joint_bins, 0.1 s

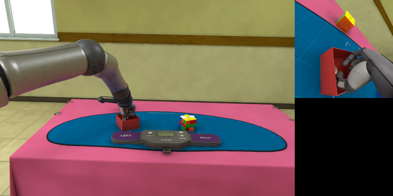R joints 103 37 24 55 -59 -19 27, 643 -376 29, 0 0 -100, 96 -27 0, 10, tips 14 24 90, 15 55 91, 5 37 58, -9 34 52. Torso joints 722. Camera -243 -484 444, 95 2 -32, 3 -100 2

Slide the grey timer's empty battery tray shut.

140 126 117 138 122 128 145 31 128 128 128 128 128 128 128 128 129 128 128 129 128
